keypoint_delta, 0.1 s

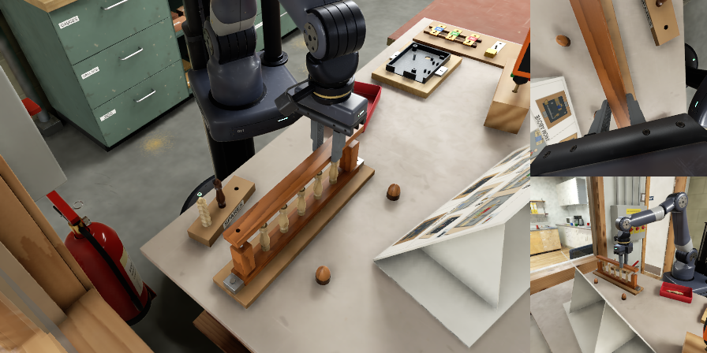R 75 514 551, 0 100 0, -76 0 66, 29. Camera 1561, -5 72 69, 100 7 0

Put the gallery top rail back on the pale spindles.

R500506500478499519522499481
